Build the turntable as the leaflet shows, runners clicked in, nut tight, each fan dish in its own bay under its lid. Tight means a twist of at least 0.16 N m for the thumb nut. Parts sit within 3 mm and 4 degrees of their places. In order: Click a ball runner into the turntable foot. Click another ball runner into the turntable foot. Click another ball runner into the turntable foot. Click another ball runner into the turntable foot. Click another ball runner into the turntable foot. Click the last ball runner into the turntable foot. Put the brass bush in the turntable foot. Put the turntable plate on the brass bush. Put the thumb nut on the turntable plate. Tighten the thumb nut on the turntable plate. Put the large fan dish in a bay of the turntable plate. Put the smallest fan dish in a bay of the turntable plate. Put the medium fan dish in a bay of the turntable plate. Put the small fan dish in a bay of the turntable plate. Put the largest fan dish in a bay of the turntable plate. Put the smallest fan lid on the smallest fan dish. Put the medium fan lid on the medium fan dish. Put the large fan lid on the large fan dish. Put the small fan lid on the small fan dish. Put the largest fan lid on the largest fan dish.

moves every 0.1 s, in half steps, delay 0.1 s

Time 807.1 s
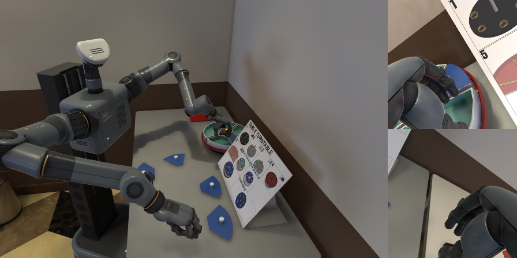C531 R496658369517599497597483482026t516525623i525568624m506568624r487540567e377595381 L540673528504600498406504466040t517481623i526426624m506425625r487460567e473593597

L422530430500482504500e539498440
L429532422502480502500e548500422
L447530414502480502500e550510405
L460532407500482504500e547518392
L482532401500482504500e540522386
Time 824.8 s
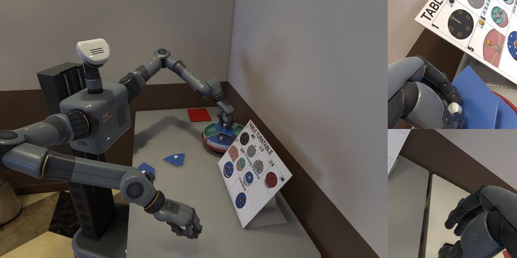C531 R496658369517599497597483482026t516525623i525568624m506568624r487540567e377595381 L550664546500600497418502557012t517468624i525440625m506441624r486457556e457593611

L585488561500498500500e541494466
L585502561
L583518559
L568546548
L549564538
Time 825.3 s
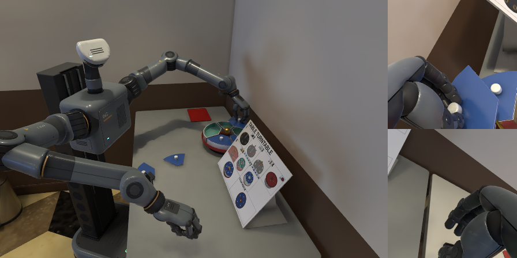C531 R496658369517599497597483482026t516525623i525568624m506568624r487540567e377595381 L572665562500600497418502557012t517468624i525440625m506441624r486457556e468594602

L528562524500498498500
L511548511
L500526504
hold
hold
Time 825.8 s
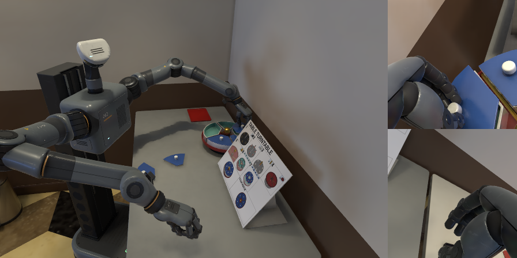C531 R496658369517599497597483482026t516525623i525568624m506568624r487540567e377595381 L578678566500600496417502556012t517468624i525440625m506441624r486457556e475602597

hold
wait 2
Lt500489497i500506498
L498496500
hold
hold
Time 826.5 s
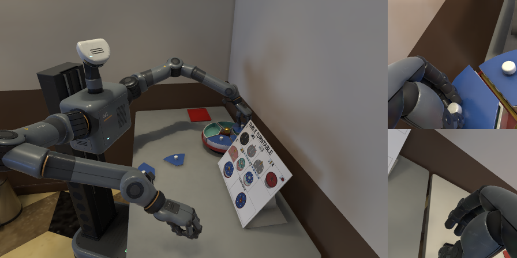C531 R496658369517599497597483482026t516525623i525568624m506568624r487540567e377595381 L578677566500600496417502556012t516468624i525440625m506441624r486457556e475602598

hold
L500514498500502500500
L502526498500506500500
L502528500
L500522502
Le504500496
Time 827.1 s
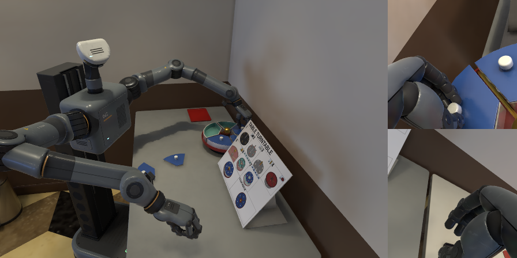C531 R496659369517599497597483482026t516525623i525568624m506568624r487540567e377595381 L578682566500600496419502558012t516468624i525440625m506441624r486457556e476605597

L498502500
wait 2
Lt501492498i500504498m500505498
Lt500497499i500501499m500502499
L500500500t500501500i500499500m500499500
Lt500501500i500499500
Lt500502500i500498500m500498500
L500494500t500502500i500498500m500497500
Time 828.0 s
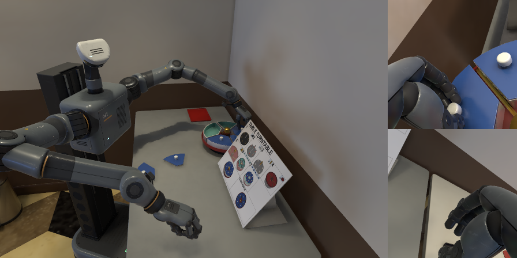C531 R496658369517599497597483482026t516525623i525568624m506568624r487540567e377595381 L578683566500600497419502558015t516470624i525439624m506439624r486457556e477604596

L498474498t500506500i501493500m500493500r500501502
L496452494500496500500t501510500i501489500m500488500r500501505
L478444482502486500500i501489500m500489500r500503506
L461450465502478500500r500502506e461438517
L450468452502472500500r500501505
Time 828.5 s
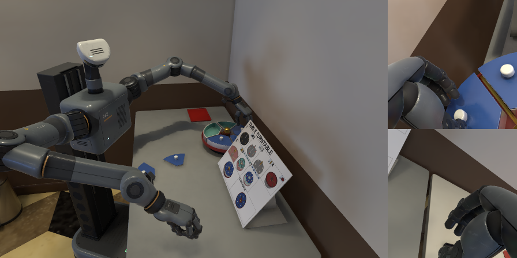C531 R496659369517599497597483482026t516525623i525568624m506568624r487540567e377595381 L576675564500600497416502554035t517479624i526428624m506428624r487459561e473599598

L443486447502468500500r500500504
L439498443500464500500e468480521
L437500441500464500500e474506528
L437498443500462500500e482518526
L439496443502462500500e493514513
